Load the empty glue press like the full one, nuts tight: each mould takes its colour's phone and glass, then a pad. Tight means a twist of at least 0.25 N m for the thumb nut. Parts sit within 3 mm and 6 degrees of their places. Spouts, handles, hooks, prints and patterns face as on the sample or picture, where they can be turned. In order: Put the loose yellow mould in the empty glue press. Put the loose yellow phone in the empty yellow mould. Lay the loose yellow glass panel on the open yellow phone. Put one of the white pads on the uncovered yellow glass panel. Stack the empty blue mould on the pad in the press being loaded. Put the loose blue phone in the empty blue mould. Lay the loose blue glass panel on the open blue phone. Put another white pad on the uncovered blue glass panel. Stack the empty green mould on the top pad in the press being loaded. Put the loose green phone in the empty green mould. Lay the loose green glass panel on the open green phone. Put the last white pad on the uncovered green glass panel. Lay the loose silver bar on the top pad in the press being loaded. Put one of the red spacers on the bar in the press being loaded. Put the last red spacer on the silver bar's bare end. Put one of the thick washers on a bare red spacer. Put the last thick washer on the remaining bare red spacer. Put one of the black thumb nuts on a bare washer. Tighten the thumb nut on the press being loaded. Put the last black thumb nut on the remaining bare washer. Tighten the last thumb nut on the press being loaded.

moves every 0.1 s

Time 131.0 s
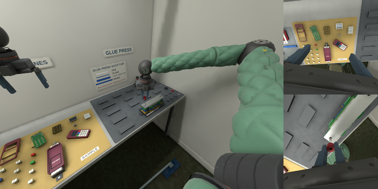C536 R504606383500600500600500503020e627528364 L370564345500600500593500538110e309534237

hold
R500504498
R500510498
R500520498
R501525499
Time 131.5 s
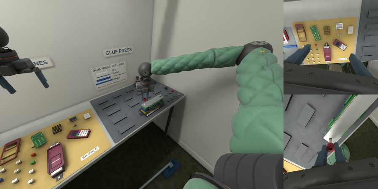C536 R503611383500600500600500503020e626530365 L370564345500600500593500538110e309534237

R501524499
R501518500
R500513499
R500508499e493501505
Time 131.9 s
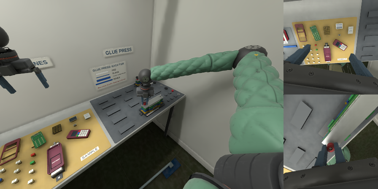C536 R503619383500600500600500503020e625534366 L370564345500600500593500538110e309534237

R500505499
R501503499
R501502499
R501501499
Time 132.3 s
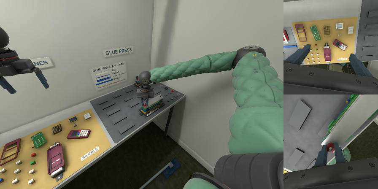C536 R503622383500600500600500503020e625534367 L370564345500600500593500538110e309534237

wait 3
R500498499500500500513
hold
hold
R501499499
hold
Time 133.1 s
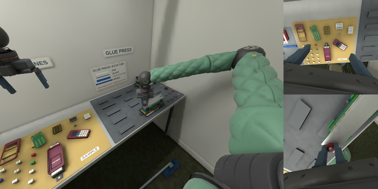C536 R503622383500600500600500503020e625534367 L370564345500600500593500538110e309534237

hold
hold
hold
R500494499
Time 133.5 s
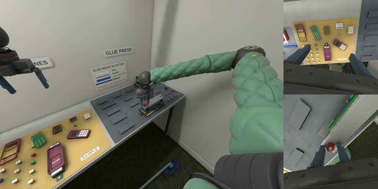C536 R503622382500600500600500503033e625534367 L370564345500600500593500538110e309534237

R500486499
R501474500
R501462500
R508460507500503500503e505487493
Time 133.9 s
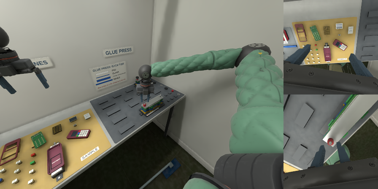C536 R504611383500600500600500503033e626532365 L370564345500600500593500537110e309534237

R520468519500507500500e513494489
R533481531500511500500e519502486
R538496536500513500500e521509487
R541502539500514500500e519512488
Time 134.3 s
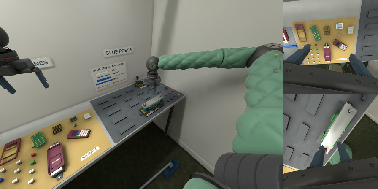C536 R517605396500600500599500487036e635531358 L370564345500600500593500537110e309534237

R539505537500513500500e515511490
R539505538501513500500e513511491
R539504538501514499500e512509492
R539505537501514499500e509509494
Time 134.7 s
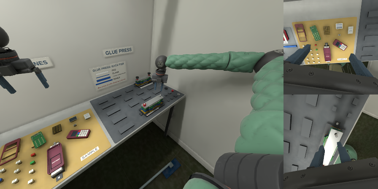C536 R533607412500600500595500468036e643536352 L370564345500600500593500538110e309534237

R539507538501514500500e506508496
R538509537500513500500e504508498
R538510536500513500500e501506500
R537512536501513499500
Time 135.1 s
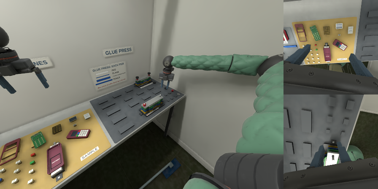C536 R549611428499600499587500450036e647539349 L370563345500600500593500538110e309534237

R537511536501513499500
R537512536501513500500
R537512537501513500500e494504507
R537513537501513500500e491503510
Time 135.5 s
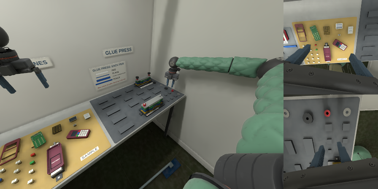C536 R565617443500600500576500435036e648542348 L370563345500600500593500537110e309534237

R536513536500513500500e489501511
R533518531500512499500
R525523525501509499500
R516525516501506500500
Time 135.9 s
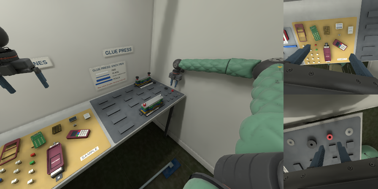C536 R577626456500600499565500424036e646544351 L370563345500600500593500538110e309534237

R507520506501503500500
R501511500
R499503498
hold
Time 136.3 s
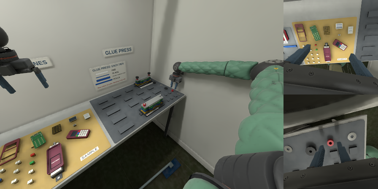C536 R578631457500600500564500423036e645546352 L369563345500600500593500538110e309534237

hold
hold
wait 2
R498498498
hold
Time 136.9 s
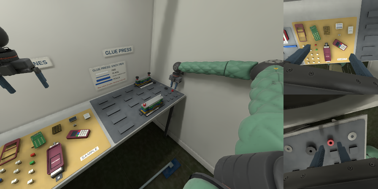C536 R578631457500600500564500423036e645546352 L370563345500600500593500538110e309534237

hold
hold
R500503499
R500508499
R500512499
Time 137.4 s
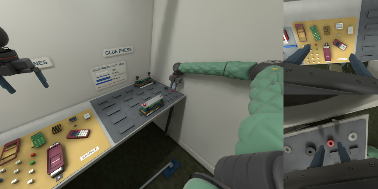C536 R578633457500600500564500423036e645547352 L370563345500600500593500538110e309534237

R499513499
R499511499e490502510
R499507499e491499508
R500504498
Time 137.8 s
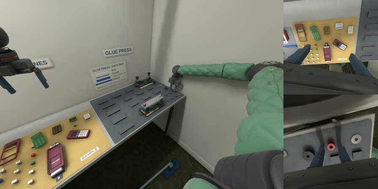C536 R578639457500600500564500423036e644548353 L370564345500600500593500537110e309534237

R500503498
R500501499
hold
R500499499
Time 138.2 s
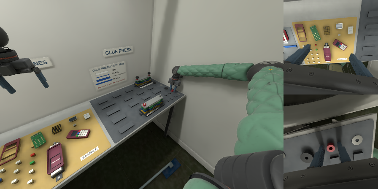C536 R578640457500600500564500423036e644548354 L370563345500600500593500538110e309534237

R500498499500500500476
hold
hold
hold
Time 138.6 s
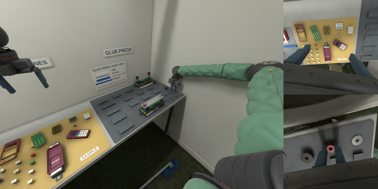C536 R578640457500600500564500423020e644548354 L370563345500600500593500538110e309534237

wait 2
R499489499
R499478498
R495465494
R490458487
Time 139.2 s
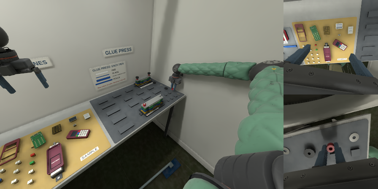C536 R577633456500600500563500423020e645546352 L370563345500600500593500538110e309534236

R479461475500501500500e501487497
R470469465500502500500
R464476458
R463480457499502500500
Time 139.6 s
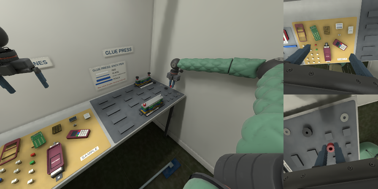C536 R567620444500600501562501422020e649543348 L369563345500600500593500538110e309534237

R463481458499502500500
R462481457499502500500e495492504
R462481457500502500500e493489505
R462481457500502500500e491489507
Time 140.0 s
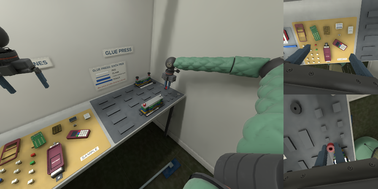C536 R551613427500600501560500420020e649540347 L370564345500600500593500537110e309534237

R464482459499502500500e489491509
R469483464e489490509
R477487473
R486491483500501500500
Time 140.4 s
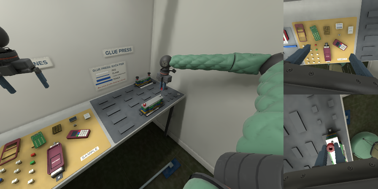C536 R539607413500600500558500419020e647537349 L370564345500600500593500538110e309534237

R493496491
hold
hold
hold
hold
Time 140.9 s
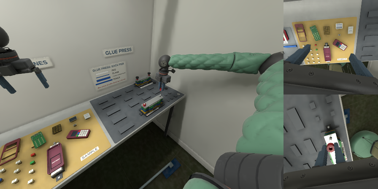C536 R537606411500600500558500418020e647537349 L370564345500600500593500538110e309534237

hold
R500504499
R500511499
R500519499
R499524499
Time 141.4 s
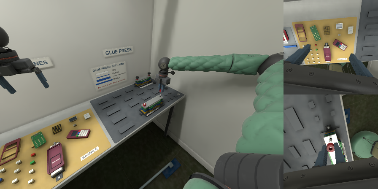C536 R537611411500600500558500418020e646538350 L370564345500600500593500538110e309534237

R500523499
R500518499
R500512498e494501506
R500508498e495499505
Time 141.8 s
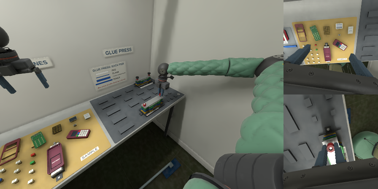C536 R537620411501600500558500418020e646540351 L370564345500600500593500538110e309534237

R499504499
R500503499
R500502499
hold
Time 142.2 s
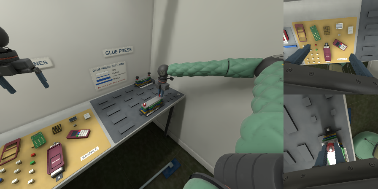C536 R537622411500600500558500418020e646541351 L370564345500600500593500538110e309534237

hold
hold
R499498499500500501514
hold
R500499499500500500500
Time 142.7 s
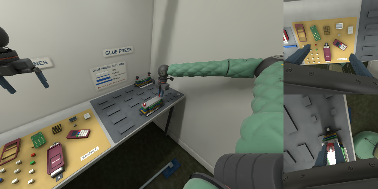C536 R537622411500600500558500418030e646541351 L370564345500600500593500538110e309534237

hold
hold
hold
R500494498
R500487498
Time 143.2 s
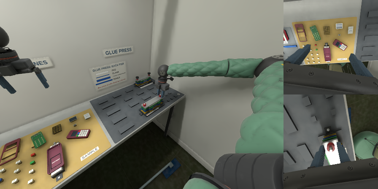C536 R537622411500600500558500418034e646541351 L370564345500600500593500537110e309534237

R501475499
R502465501e498490500
R512467507500499500508e501492497
R527482516e507500493
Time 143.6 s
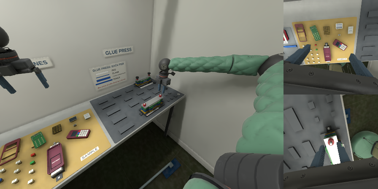C536 R539610412500600500558500419034e648538349 L370564345500600500593500538110e309534237

R539500522500499500500e510508491
R543511525500498500500e511511491
R543517525e508510493
R541519525501498500500
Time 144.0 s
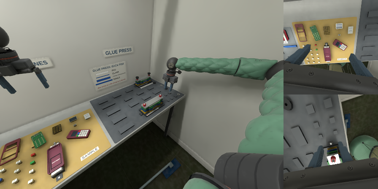C536 R556614422500600499560500420042e653543343 L370564345500600500593500537110e309534237

R540519523
R540519523500498499500
R541519524
R540520525501498500500e499504502
